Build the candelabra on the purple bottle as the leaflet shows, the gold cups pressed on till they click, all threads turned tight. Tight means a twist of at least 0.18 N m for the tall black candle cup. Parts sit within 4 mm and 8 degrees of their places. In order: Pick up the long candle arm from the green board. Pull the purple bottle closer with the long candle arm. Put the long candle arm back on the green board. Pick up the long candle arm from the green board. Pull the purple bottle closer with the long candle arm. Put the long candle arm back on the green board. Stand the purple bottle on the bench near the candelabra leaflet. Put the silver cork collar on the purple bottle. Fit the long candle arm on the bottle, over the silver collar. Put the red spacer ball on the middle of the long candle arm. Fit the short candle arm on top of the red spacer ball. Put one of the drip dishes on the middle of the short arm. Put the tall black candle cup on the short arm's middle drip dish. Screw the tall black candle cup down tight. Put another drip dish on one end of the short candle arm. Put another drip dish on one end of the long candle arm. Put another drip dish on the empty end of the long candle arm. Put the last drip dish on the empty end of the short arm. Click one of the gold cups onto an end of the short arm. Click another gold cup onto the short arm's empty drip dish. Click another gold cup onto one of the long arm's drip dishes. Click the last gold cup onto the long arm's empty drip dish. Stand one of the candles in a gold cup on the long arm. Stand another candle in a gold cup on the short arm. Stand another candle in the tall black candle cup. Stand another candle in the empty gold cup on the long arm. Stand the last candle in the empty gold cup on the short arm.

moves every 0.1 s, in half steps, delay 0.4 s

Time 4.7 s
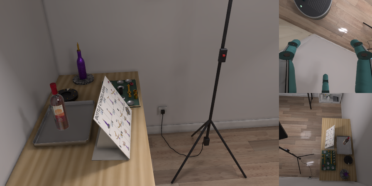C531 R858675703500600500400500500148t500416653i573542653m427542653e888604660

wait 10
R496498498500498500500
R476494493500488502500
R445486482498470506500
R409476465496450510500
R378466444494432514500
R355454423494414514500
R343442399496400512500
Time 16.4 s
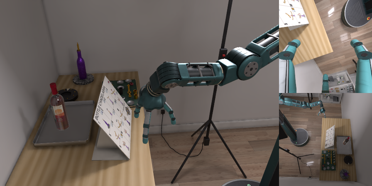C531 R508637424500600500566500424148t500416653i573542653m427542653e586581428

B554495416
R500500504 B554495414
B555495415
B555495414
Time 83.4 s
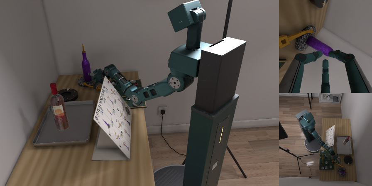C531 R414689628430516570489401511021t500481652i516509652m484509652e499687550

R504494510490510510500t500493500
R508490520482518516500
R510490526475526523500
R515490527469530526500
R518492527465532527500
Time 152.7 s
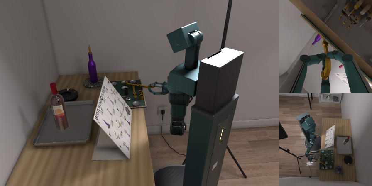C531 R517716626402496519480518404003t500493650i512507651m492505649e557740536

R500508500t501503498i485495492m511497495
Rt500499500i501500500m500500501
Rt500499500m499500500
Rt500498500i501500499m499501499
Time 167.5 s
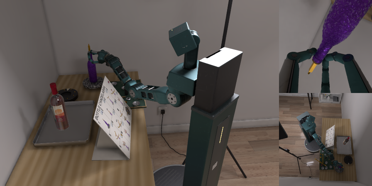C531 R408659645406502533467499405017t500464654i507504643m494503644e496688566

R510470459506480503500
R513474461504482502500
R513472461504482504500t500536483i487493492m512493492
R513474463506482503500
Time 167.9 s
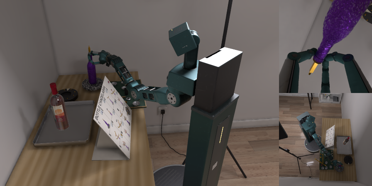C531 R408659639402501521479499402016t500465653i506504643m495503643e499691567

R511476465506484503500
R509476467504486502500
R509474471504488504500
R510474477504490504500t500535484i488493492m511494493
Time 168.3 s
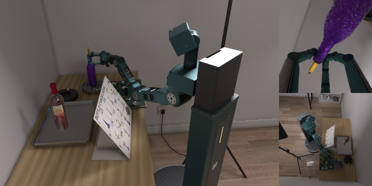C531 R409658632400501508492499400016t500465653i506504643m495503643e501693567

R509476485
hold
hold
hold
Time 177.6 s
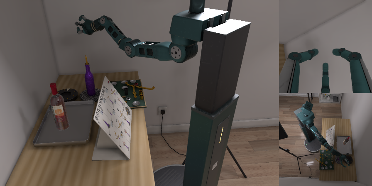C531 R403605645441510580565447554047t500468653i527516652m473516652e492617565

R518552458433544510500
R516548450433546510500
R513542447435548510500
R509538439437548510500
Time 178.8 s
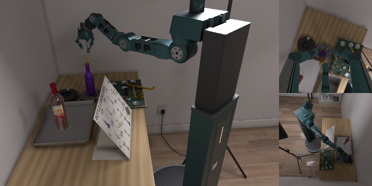C531 R412635618487595528598517488047t500468653i527516652m473516652e485605560

R497500494496504500500
hold
R500498500
R502502502
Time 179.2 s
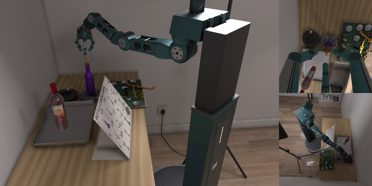C531 R411636610487598511593516466047t500468653i527516652m473516652e484604559

R504516500
R504534500
R502552500500498500500
R500564502
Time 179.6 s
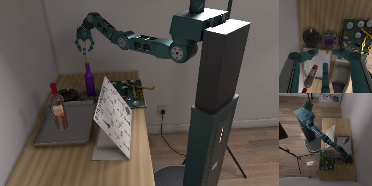C531 R411636609487599510592516464047t500468653i527516652m473516652e484603559

R500572500
R500570500
R500568500
R500560500
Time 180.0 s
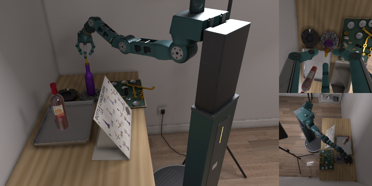C531 R411644609487599510592516465047t500468653i527516652m473516652e484609559

R500546500
R500532500
R500516500
hold
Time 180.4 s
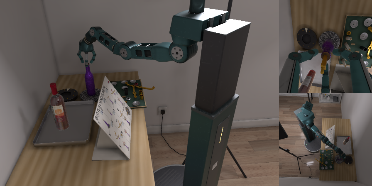C531 R411658610487599510592516465047t500468653i527516652m473516652e486617558

hold
Rt500503500i498499500m502499500
Rt500505500i496498500m504498500
Rt500505500
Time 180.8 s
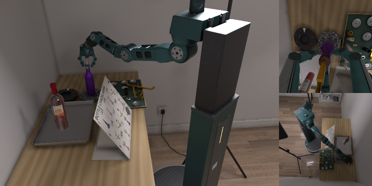C531 R411664610487599510592516465047t500468653i527516652m473516652e486620557

Rt500505500i496498500m504498500
Rt500505500i496498500m504498500
Rt500505500i496498500m504498500
Rt500505500i496498500m504498500
Rt500505500i496498500m504498500
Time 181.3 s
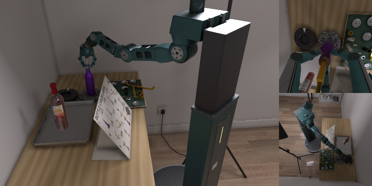C531 R411664610487599510592516465039t500473653i524514652m476514652e486621557

Rt500500499i496498500m499500500
Rt500507497i493496497m508496497
Rt500519491i479488488m522487488
Rt500523488i474485483m528484483
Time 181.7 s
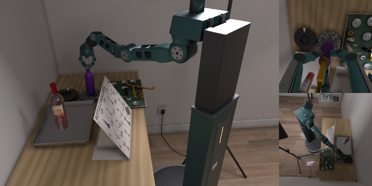C531 R411664609487599510592516465029t500478653i520512652m479512652e486621557

hold
R502500500
Rm526485484
hold
Rt500524487i472484481m529483481
R502498500t500528483i468481475m533481475
R502490500t500529482i466480473m535480473
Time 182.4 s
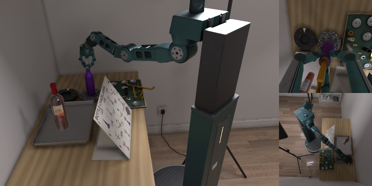C531 R411664609487599510592516465025t500481652i518510652m481511652e486621557

R502478500i466481474
R502468500m534480474
R502458500
R502450500
R500444500
hold
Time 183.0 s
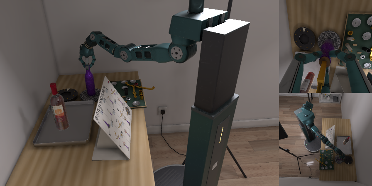C531 R411664609488599509593515465024t500481652i518510652m482511652e486620557

R504454496
hold
hold
R506476495
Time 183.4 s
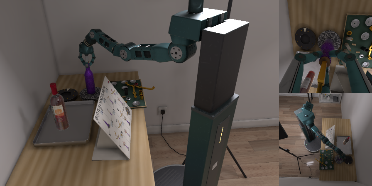C531 R411660610488599509593515465024t500481652i518510652m481511652e486619558

R506470497e500490500
R504460498e500478500
R504448498e500466498
R504438496e500458500
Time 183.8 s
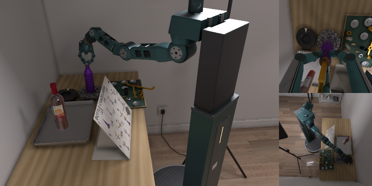C531 R411658610488599509593515465024t500481652i518510652m482511652e486618558

R506428495e498454500
R506430495e498454500
R504432498e500454500
R506442497502500502500e500460500
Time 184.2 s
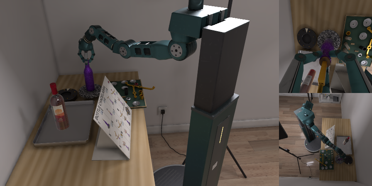C531 R411654610488599509593515465024t500481652i518510652m482511652e486615558

R504438498e500456500
R506434495e498452500
R504430496e498448500
R506434495e498452500
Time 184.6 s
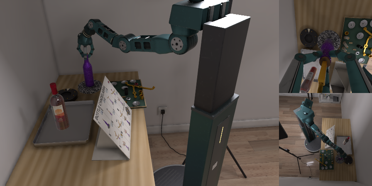C531 R411645610487599509593515465024t500481652i518510652m482511652e486607558

R506436495e498454500
R506434495e498454500
R506434497e498452500
R506434497e500452500
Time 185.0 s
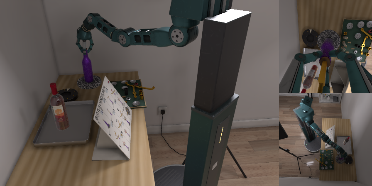C531 R411636610487599510592515465024t500481652i518510652m482511652e486598558

R506434495e500450500
R506430495e498448500
R506430495e498448500
R506428495e498448500
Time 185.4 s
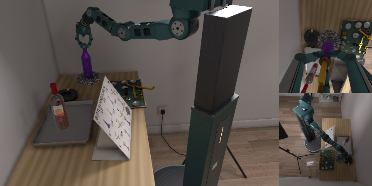C531 R411628610488599509593515465024t500481652i518510652m482511652e486590558

R506430495e498450500
R506434495e498452500
R506434495e498452500
R506436495e498452500
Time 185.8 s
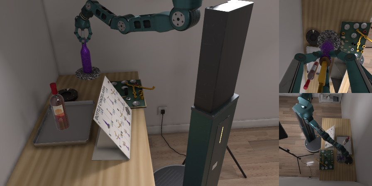C531 R411619610487599510593515465024t500481652i518510652m482511652e486581558

R506438495e500452500
R506446495e500456500
R506456495e502472500
Re500488498
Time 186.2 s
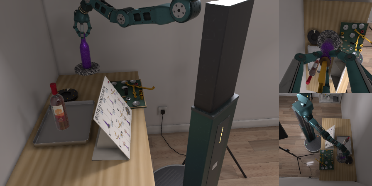C531 R411610610487599510593515465024t500481652i518510652m482511652e486572558

hold
hold
hold
hold
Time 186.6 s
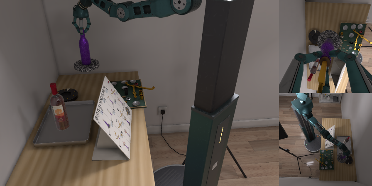C531 R411604610487599510592515465024t500481652i518510652m482511652e486564558

R507462493
R507450491
R505436488
R502428480502496502500
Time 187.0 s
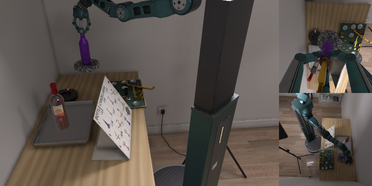C531 R411605610487599510592515465024t500481652i518510652m482511652e486565558

R497420468502492502500
R492414455502490502500
R486414439500488502500
R484418429500484504500
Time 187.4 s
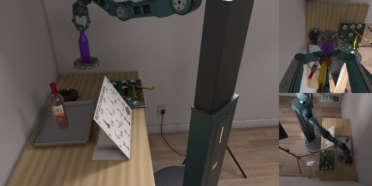C531 R411600609487599509593515465024t500481652i518510652m482511652e485564558

R481426421502480504500
R479436418502480502500
R478444416500480502500
R480448413500478502500
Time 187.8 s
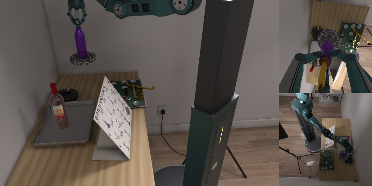C531 R407588600487599508595515473024t500481652i518510652m482511652e483560555

R482454413502476502500
R482458413502476502500
R484462409500476502500
R484464407500476502500
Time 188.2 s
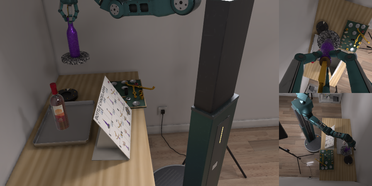C531 R401580583485599506598515487024t500481652i518510652m482511652e478558549

R488468407500476502500
R490472409500476502500
R494474410500476502500
R496474408500476502500
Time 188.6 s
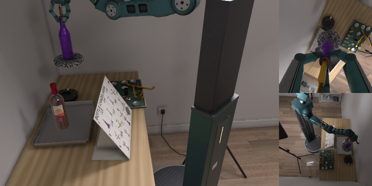C531 R396576566485599504599515504024t500481652i518510652m482511652e474558542

R498474408500476502500
R500476408500476502500
R504476407500476502500
R506476407500476502500
